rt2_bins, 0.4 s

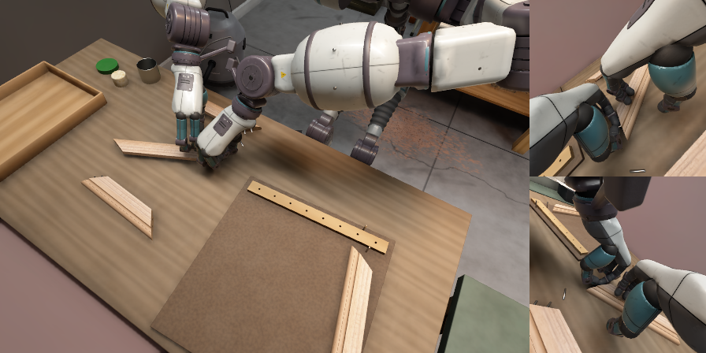R 726 -250 37, 10 5 -99, 89 45 11, 52, tips 21 21 153, 30 93 154, 6 95 154. L 736 -169 7, -11 -6 -99, -96 27 9, 0, tips 22 -50 133, 28 -66 136, 9 -55 79. Base. Camera 1097 162 640, -49 -28 -83, -53 85 3

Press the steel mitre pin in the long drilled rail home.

0 128 128 128 128 128 128 142 128 128 128 128 129 129 128 128 128 128 127 128 128 128 128 254 128 128 128 128 128 128 128 128 128 128 128 128
